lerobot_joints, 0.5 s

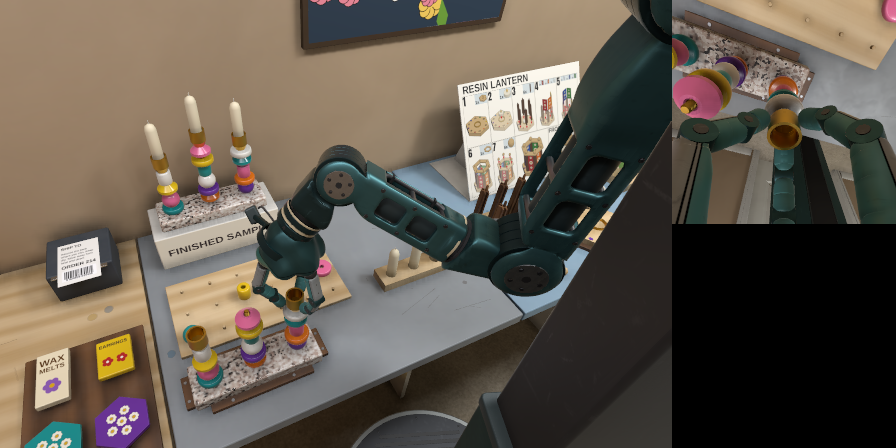R joints -73 -1 117 17 -80 155, 149 334 170, 0 -1 -100, 18 -98 1, 30, tips 0 -23 153, 20 12 153, -20 12 153. Torso joints 827. Base. Camera -283 315 730, 73 -7 -68, -7 -100 3
{"j1.pos": -73.1, "j2.pos": -1.1, "j3.pos": 116.6, "j4.pos": 17.2, "j5.pos": -80.1, "j6.pos": 155.2, "grip.pos": 20, "thumb_x.pos": 0.0, "thumb_y.pos": -23.0, "thumb_z.pos": 152.5, "index_x.pos": 20.4, "index_y.pos": 11.8, "index_z.pos": 153.0, "middle_x.pos": -20.1, "middle_y.pos": 11.6, "middle_z.pos": 153.1, "t1.pos": 827.4, "forward.pos": 0.0, "left.pos": 0.0, "turn_left.pos": 0.0}

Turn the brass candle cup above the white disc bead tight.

{"j1.pos": -67.2, "j2.pos": 5.3, "j3.pos": 109.1, "j4.pos": 38.9, "j5.pos": -100.4, "j6.pos": 116.2, "grip.pos": 22, "thumb_x.pos": 0.0, "thumb_y.pos": -24.9, "thumb_z.pos": 152.5, "index_x.pos": 20.8, "index_y.pos": 12.4, "index_z.pos": 151.9, "middle_x.pos": -21.3, "middle_y.pos": 12.3, "middle_z.pos": 152.1, "t1.pos": 827.4, "forward.pos": 0.0, "left.pos": 0.0, "turn_left.pos": 0.0}
